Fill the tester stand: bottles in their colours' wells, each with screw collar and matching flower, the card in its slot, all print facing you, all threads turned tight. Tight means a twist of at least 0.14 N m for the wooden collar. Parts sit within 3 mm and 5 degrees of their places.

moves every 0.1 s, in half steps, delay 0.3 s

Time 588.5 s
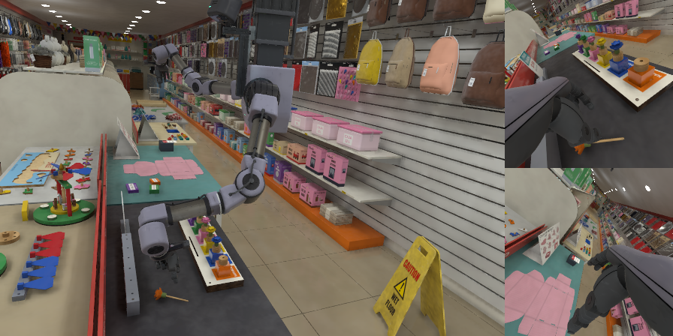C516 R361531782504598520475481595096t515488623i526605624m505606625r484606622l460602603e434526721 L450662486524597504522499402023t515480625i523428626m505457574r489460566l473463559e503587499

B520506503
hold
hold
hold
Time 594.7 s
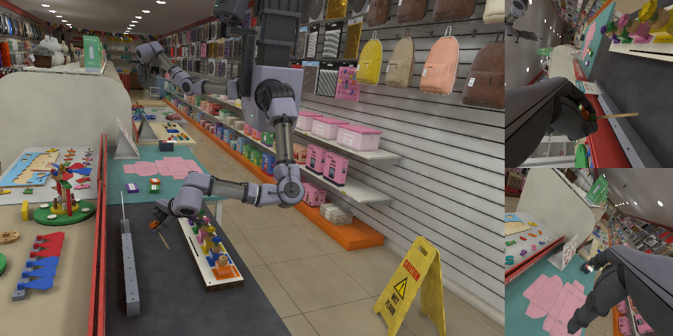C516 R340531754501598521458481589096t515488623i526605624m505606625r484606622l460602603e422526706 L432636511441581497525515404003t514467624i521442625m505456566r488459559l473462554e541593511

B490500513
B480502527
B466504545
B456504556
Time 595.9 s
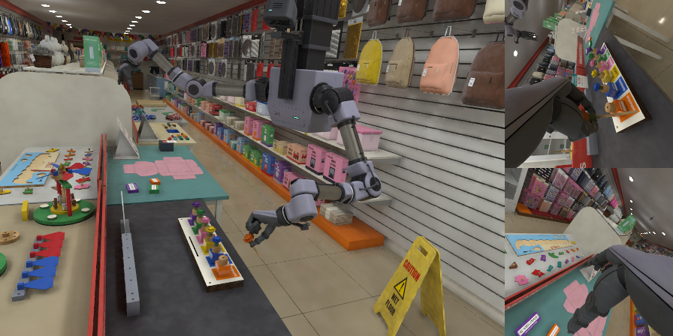C516 R339531697494598520430481569096t515488623i526605624m505606625r484606622l460602603e432526681 L510636502446581477557515419003t516467624i521442625m505456566r488459559l473461554e612593540

Lt500494499
hold
hold
hold
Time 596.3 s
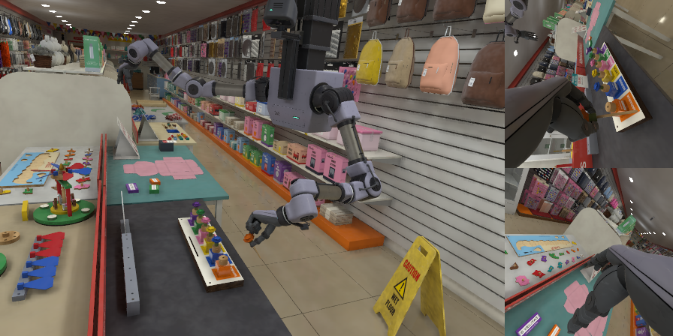C516 R338531697493598520430481569096t515488623i526605624m505606625r484606622l460602603e432526681 L509636502446581477557515419003t516467624i521442625m505456566r488459559l473461554e611593539

L488498507496498509500
L469496517491494520500
L444496533486488538500
L427496544481484551500
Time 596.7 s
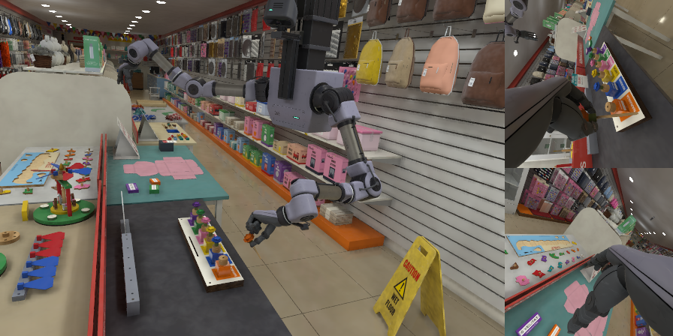C516 R338531697493598520430481569096t515488623i526605624m505606625r484606622l460602603e432526681 L509636502446581477557515419003t514467624i521442625m505456566r488459559l473461554e612593539

L425500545479484552500
L437504538481486543500
L459510523489490528500
L481514510495494513500
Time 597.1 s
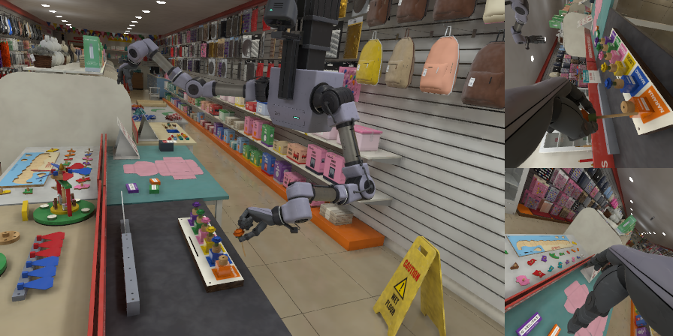C516 R339531697493598520430481569096t515488623i526605624m505606625r484606622l460602603e432526681 L498634508430562465558522422003t514467624i521442625m505456566r488459559l473461554e609599551

L493508502497498505500
L498504501
hold
hold
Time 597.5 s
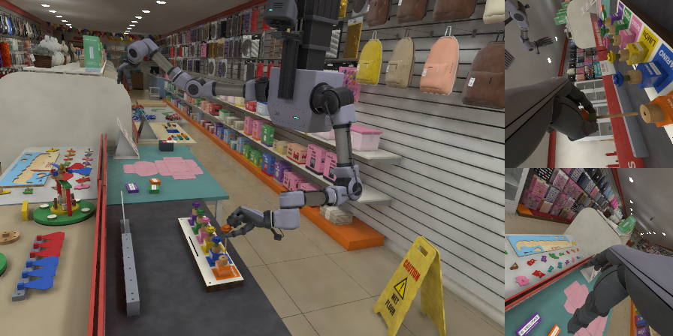C516 R339531697493598520430481569096t515488623i526605624m505606625r484606622l460602603e432526681 L488635513421541454559527424003t514467624i521442625m505456566r488459559l473461554e603604562

hold
L499508498
L497516497502502500500
L496518499
L498514500500500500500
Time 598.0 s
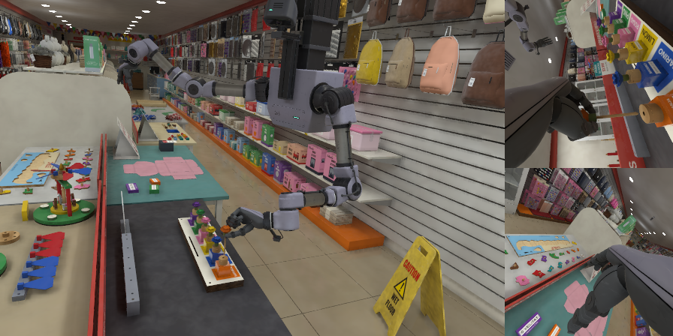C516 R339531697493598520430481569096t515488623i526605624m505606625r484606622l460602603e432526681 L487636513421540454559527424003t514467624i521442625m505456566r488459559l473461554e603604562

hold
hold
L500500500
hold
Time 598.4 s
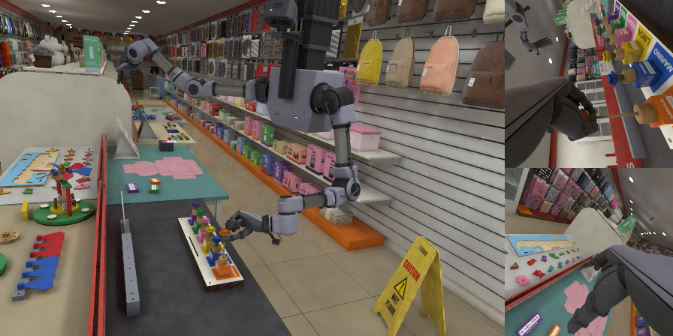C516 R339531697493598520430481569096t515488623i526605624m505606625r484606622l460602603e432526681 L487639512421540454558528424003t514467624i521442625m505456566r488459559l472461554e601604562

hold
L500514500
L500530500
L500546500
L500556500
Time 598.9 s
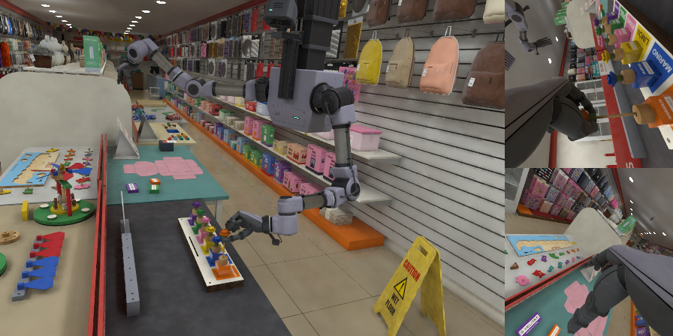C516 R339531697493598520430481569096t515488623i526605624m505606625r484606622l460602603e432526681 L487640513421540454558528424003t514467624i521442625m505456566r488459559l472461554e601604562

L500554500
L500546500
L500534500
L500518500
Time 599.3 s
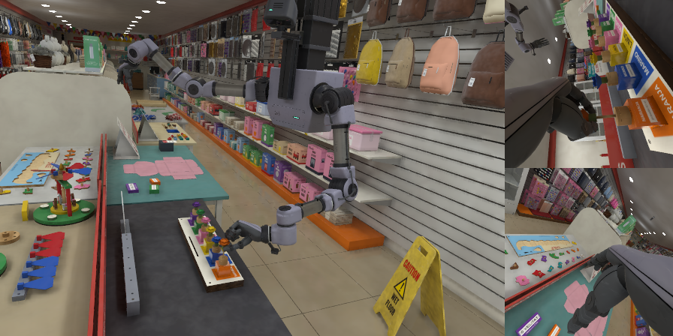C516 R339531697493598520430481569096t515488623i526605624m505606625r484606622l460602603e432526681 L487650513421540454558528424003t514467624i521442625m505456566r488459559l473461554e598604561

L500508500
hold
hold
L500502500t502495499i500504499
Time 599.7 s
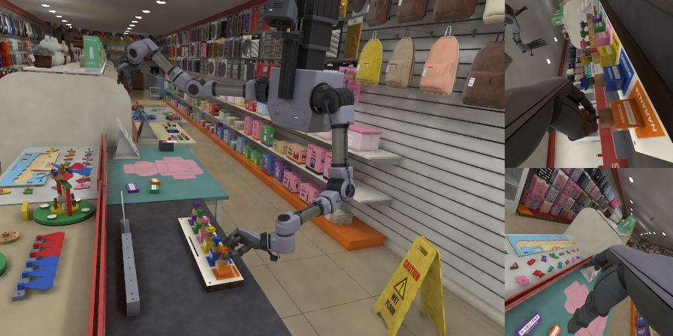C516 R339531697493598520430481569096t515488623i526605624m505606625r484606622l460602603e432526681 L487656513421540454558528424003t514467624i521442625m505456566r488459559l472461554e595605560

Lt501498500i500501500
Lt500501500i500499500
L502498500
L511496505t500501500i500499500
L524492512t500501500i500499500
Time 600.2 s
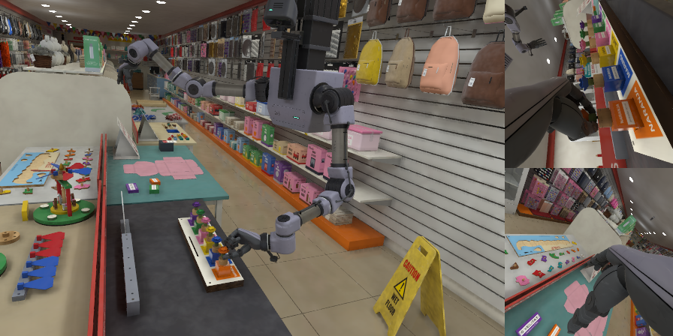C516 R339531697493598520430481569096t515488623i526605624m505606625r484606622l460602603e432526681 L487656513421540454558528424004t515467625i521441626m505456566r488459559l472461554e595605560

L536478521t500503500i500497500
L541462525t500506500i501493500m500500502r500501502l500501502
L536446521t500509500i501490500m500500505r500501504l500501503
L527438515t500510500i501489500m500500506r500501505l500501504
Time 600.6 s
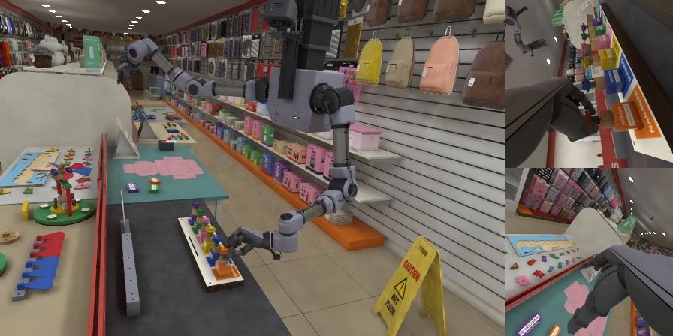C516 R338531697493598520430481569096t515488623i526605624m505606625r484606622l460602603e432526681 L490655514421541454558528424006t514469625i522440626m505456566r488459559l472461554e598604561

L515448508t500511500i501489500m500500505r500500505l500501503
L505464503t501511500i501489500m500500504r500500503l500501503
L500482502t501512500i501489500r500500502
L500494500t501509500i501491500
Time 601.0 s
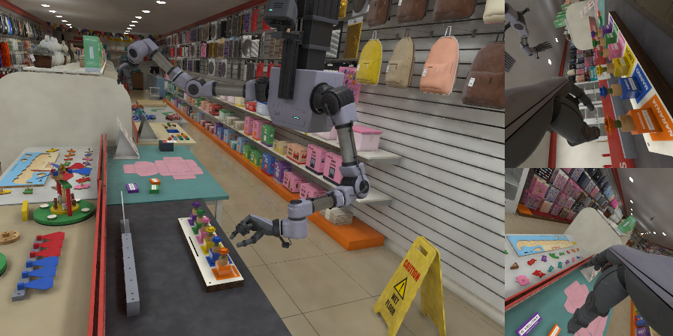C516 R339531697493598520430481569096t515488623i526605624m505606625r484606622l460602603e432526681 L497643518421541454558528424021t514478625i523429626m505457571r489460563l473462557e611602564

hold
L500500500
hold
Lt500503500i500496500m500500504
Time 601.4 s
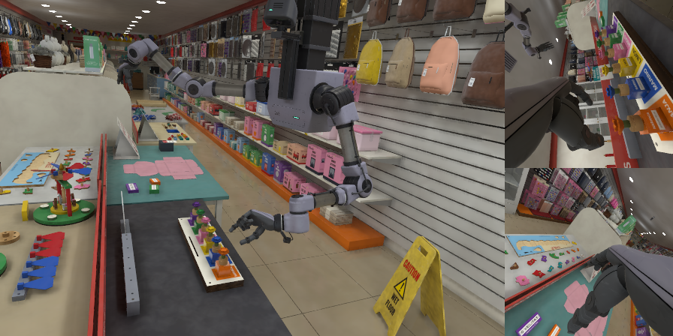C516 R339531697493598520430481569096t515488623i526605624m505606625r484606622l460602603e432526681 L498640519421541454558528424040t515491625i524416626m505457574r489460566l473463559e613601564

Lt499508500i501491501m500498521
Lt500515499i501487500m500477542
Lt500517498i502484498m500445545
Lm500446530
Lm500463511
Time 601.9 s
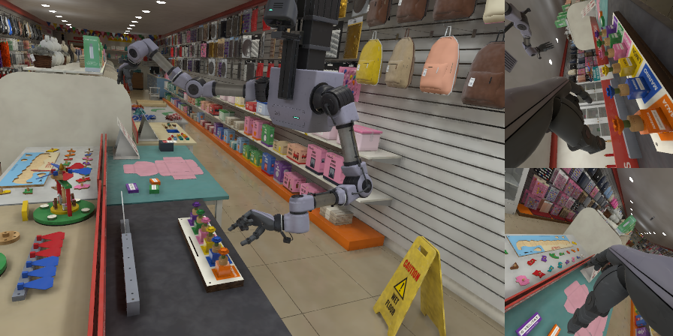C516 R339531697493598520430481569096t515488623i526605624m505606625r484606622l460602603e432526681 L498640519421540454558528424049t515497625i525408626m505457587r489460566l473463560e613601564

Lm500481500
Li500499500
hold
hold
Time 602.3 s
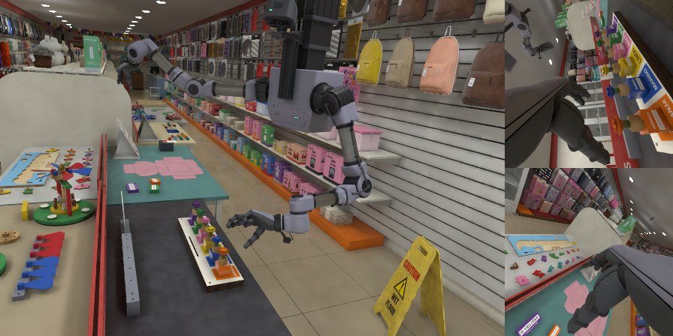C516 R339531697493598520430481569096t515488623i526605624m505606625r484606622l460602603e432526681 L498640519421540454558528424096t515511623i526395624m505401626r489460566l473463560e613601564

hold
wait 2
L496498493505498497500t500494501i500505501m500502500
L489496485513494491500t500490501i499508501m500505500
L480490472523490483500t500487501i499510501m500509500
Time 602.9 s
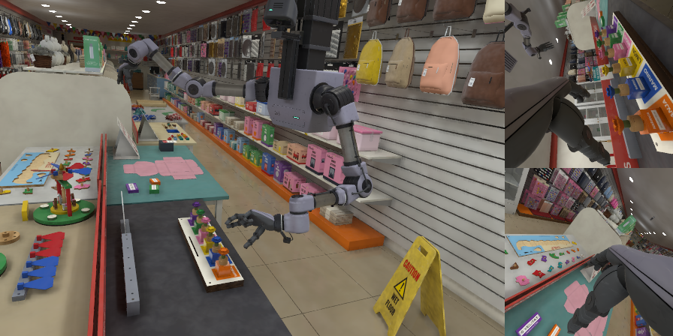C516 R339531697493598520430481569096t515488623i526605624m505606625r484606622l460602603e432526681 L498640519421540454558528424096t515512623i526394624m505394625r489460566l473463560e613601564

L473488460531486477500t500488500i499510500m500510500
L468486449538482472500t500489500i499510500m500511500
L467484444541480469500t500489500i499511500m500511500
L472488456534484473500t500489500i499511500m500511500
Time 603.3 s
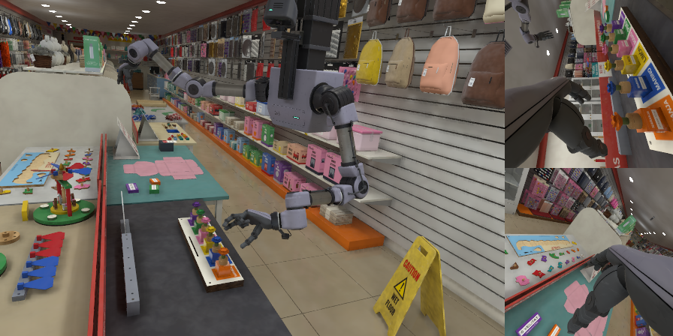C516 R339531697493598520430481569096t515488623i526605624m505606625r484606622l460602603e432526681 L495639515427553456565531430084t515501624i525404626m505400625r489460566l473463560e610602564

L483492471523488483500t500488500i499511500m500511500
L491496487513494491500t500490500i499511500m500511500
L499500498503498497500t500497500i500505500m500512500
Lt500498500i500505500m500505500
